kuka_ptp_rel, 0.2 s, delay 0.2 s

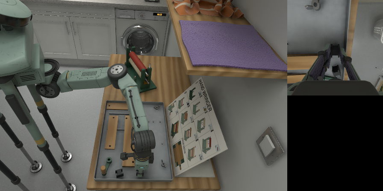R joints 18 105 95 80 -105 -88 -77, 537 -501 48, 0 0 -100, -35 -94 0, 24. Torso joints 590. Base. Camera 371 -829 890, 29 64 -71, 93 -35 7

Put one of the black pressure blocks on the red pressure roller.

PTP_REL {A1 -5.48, A2 1.85, A3 -2.24, A4 3.96, A5 -1.46, A6 -1.00, A7 -0.68}
GRIP(0.2)
